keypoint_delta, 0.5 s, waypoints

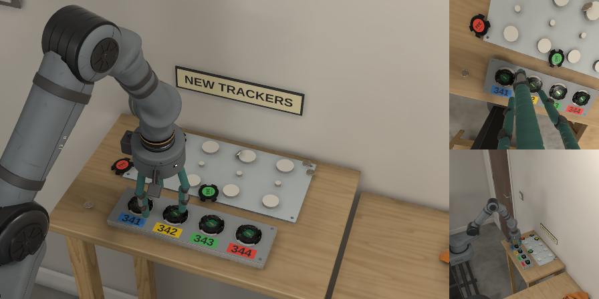R -117 1050 956, -2 99 13, 75 -8 65, 71. Base. Camera 1104, 1 69 73, 100 -1 0

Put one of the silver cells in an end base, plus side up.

R345513550507497470508508469
